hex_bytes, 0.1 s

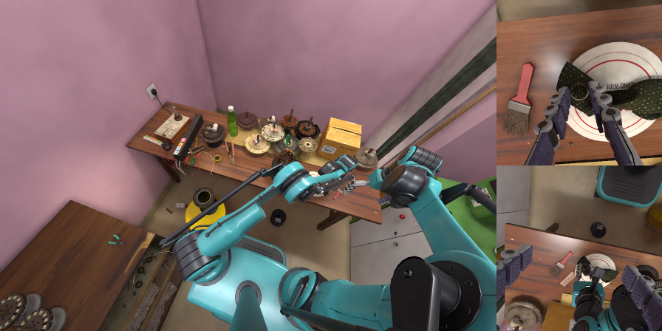R 451 621 247, 0 100 0, -95 0 32, 116. L 446 883 412, 0 100 0, -98 0 21, 27. Camera 919, 0 84 54, 100 0 0

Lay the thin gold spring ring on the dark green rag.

8008008008008008000007FE806801800800800A83
